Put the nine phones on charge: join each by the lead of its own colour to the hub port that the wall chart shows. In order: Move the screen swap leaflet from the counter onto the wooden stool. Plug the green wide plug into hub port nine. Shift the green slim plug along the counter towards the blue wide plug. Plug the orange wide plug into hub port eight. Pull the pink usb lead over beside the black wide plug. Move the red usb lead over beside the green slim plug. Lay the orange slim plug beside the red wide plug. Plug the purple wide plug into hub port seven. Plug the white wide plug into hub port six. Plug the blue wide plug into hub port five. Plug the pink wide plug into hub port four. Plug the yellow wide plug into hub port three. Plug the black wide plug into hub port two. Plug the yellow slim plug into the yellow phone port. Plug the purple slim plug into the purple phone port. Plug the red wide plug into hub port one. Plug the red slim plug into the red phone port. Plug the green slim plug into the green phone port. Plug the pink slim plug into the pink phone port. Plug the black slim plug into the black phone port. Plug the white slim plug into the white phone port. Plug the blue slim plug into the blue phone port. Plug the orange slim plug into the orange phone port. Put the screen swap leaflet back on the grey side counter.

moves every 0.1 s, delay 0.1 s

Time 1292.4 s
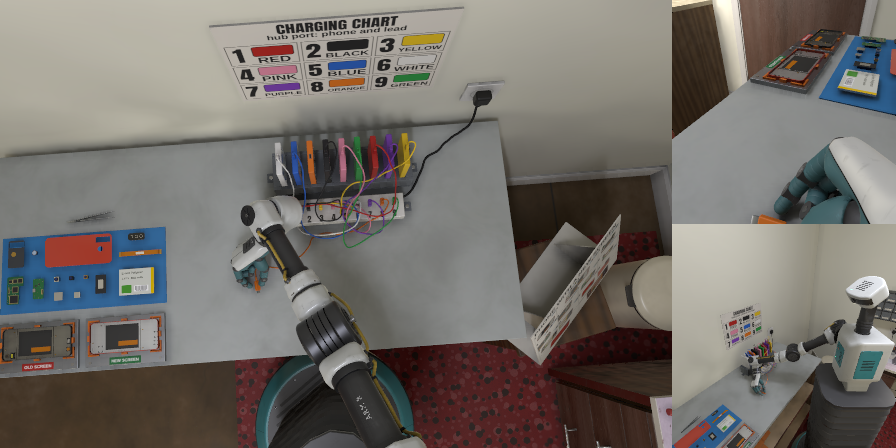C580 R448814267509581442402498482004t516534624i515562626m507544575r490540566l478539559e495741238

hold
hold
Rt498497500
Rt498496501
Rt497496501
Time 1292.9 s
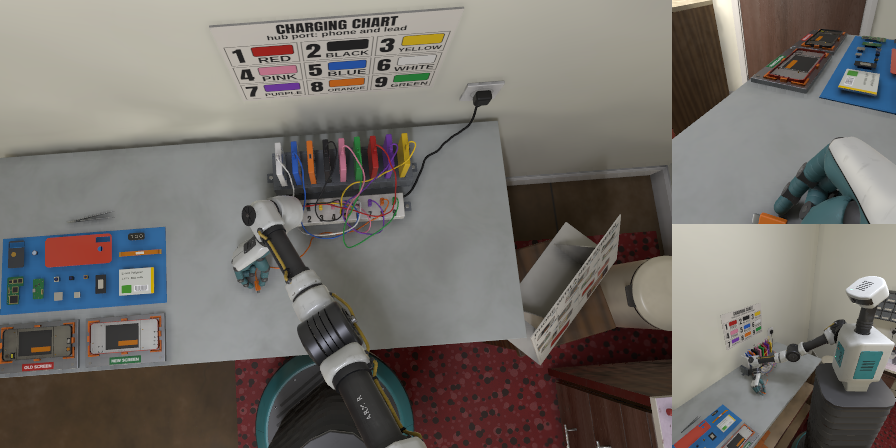C580 R449814267509581442402498482004t516534624i515562626m507544575r490540566l478539559e495741238

Rt497496501
Rt497495501
hold
R501500500t497495501
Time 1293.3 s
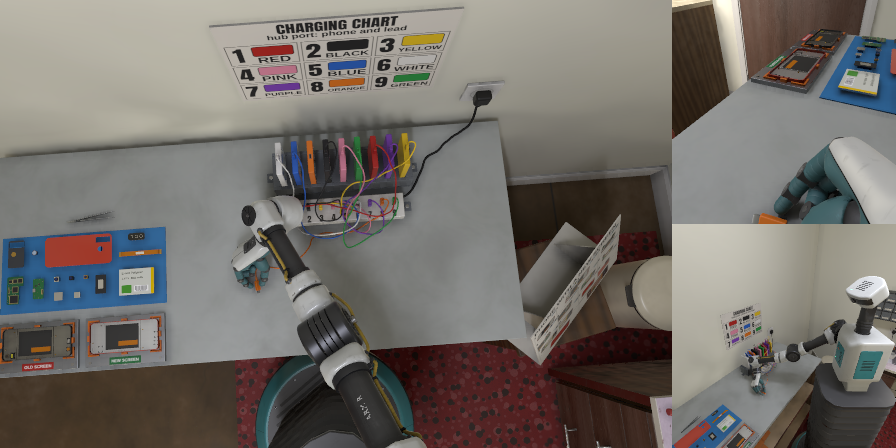C580 R449814267509581442402498482004t515534624i515562626m507544575r490540566l478539559e495741238

R501498500t497494501
R500496499
R499495498t500499500
Rt502503500
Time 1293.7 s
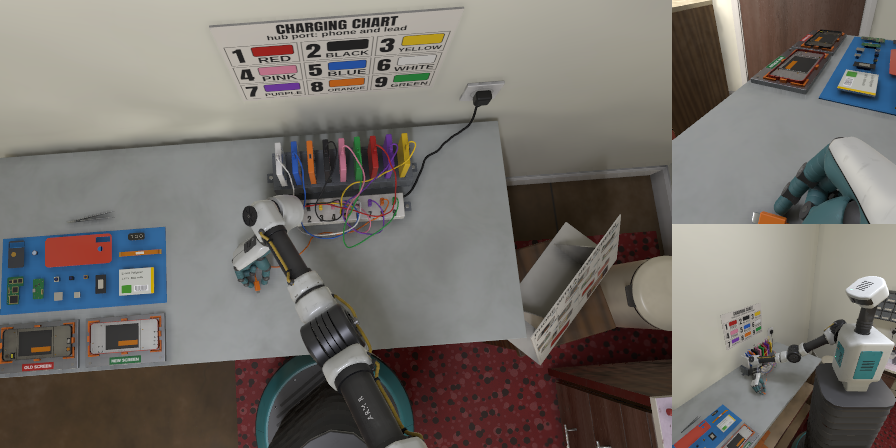C580 R449813267509581442402498482009t513529625i515562626m507544575r490540566l478539559e496744237

hold
hold
Rt501505499i500497499
Rt501511497i501490497m500500498r500500498l501500499
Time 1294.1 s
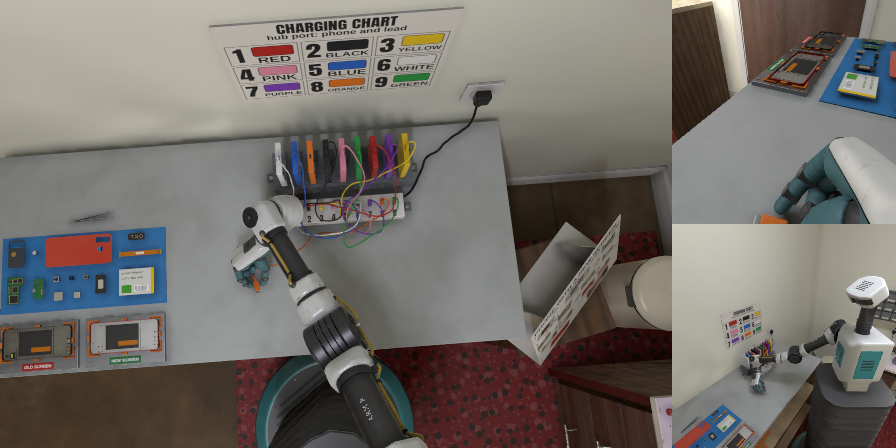C580 R449812267509581442402498482006t515531625i515562626m507544575r490540566l478539559e497745236

Rt501505499i501497499m500500499r500500499l501500500
Rt501509497i501493498m500500498r500500498l501500498
Rt501513495i502489496m500500497r500500497l500500497
Rt501515494i502486494l501500497
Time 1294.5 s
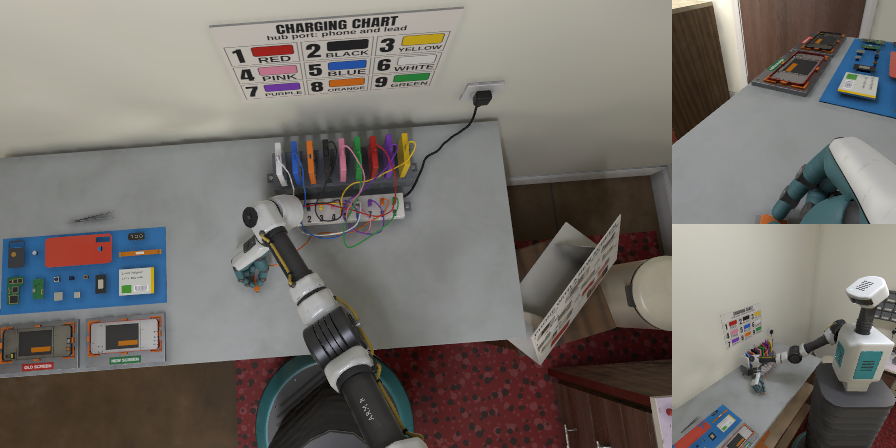C580 R449812267509581442402498482000t516539623i516555624m507544573r490540565l479539559e497745236

Rt499496502i499504502m500500502r500500502l500500502
Rt499492503i499507503m500500502r500500502
Rm500500502r500500502
Rt500495501m500500501r500500501
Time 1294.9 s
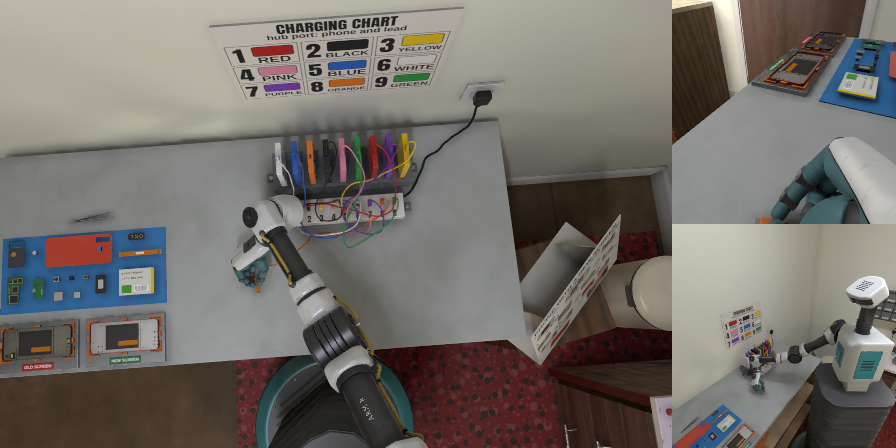C580 R449812267509581442402498482000t515539623i516556625m507544573r490540565l479539559e497745236

Ri500501500
Rr500500501
R500501499
R500502499501501500500
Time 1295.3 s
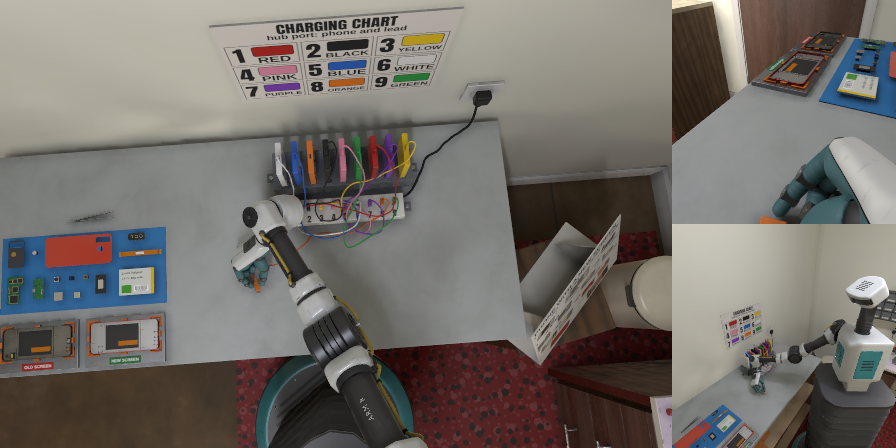C580 R449812267509581442402498482002t515535624i516559626m507544574r490540566l479539559e497745236

R499504500501502500500
R499504500
R499503499
R499502499
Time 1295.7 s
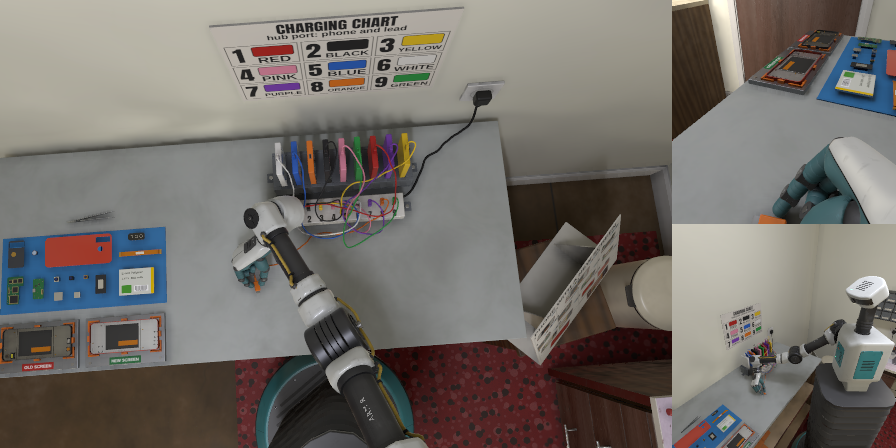C580 R449813267508581442401498484002t515535624i516559626m507544574r490540566l479539560e498746236

R499502499
R499502499
R500502499
hold
